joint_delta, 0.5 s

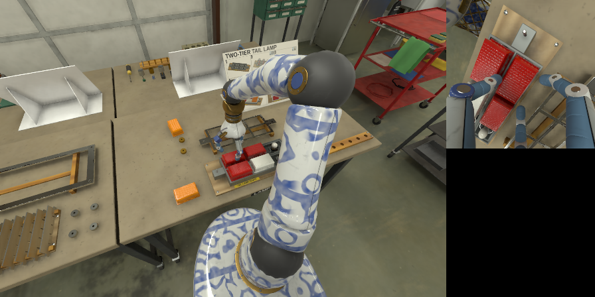R joints 33 29 36 109 -17 59 5, 447 -26 938, -18 3 -98, 98 12 -17, 72, tips 0 -44 147, 38 22 146, -38 22 147. Torso joints 531. Base. Camera 12 131 1548, 59 -16 -79, -26 -97 0

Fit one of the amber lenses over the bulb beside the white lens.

R469431532552540487545512t500494500i504503500m494503500
